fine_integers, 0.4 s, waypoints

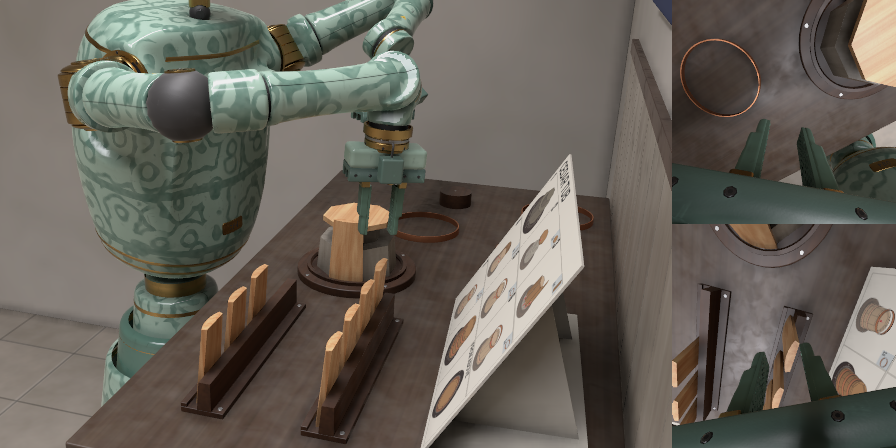R 546 -141 165, -5 -5 -100, 74 67 -7, 34. L 378 171 166, -2 -3 -100, -51 -86 4, 30. Base. Camera 1056 -1100 586, -48 80 -36, 85 52 2
54585,-14067,16489,-12564,-28528,959,3405,37797,17085,16649,29910,-8217,-214,3021,0,0,0

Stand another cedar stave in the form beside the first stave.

56469,-15572,14815,-18480,-24563,1297,3405,34550,23182,15933,26259,-17083,-199,3021,2,-8,0
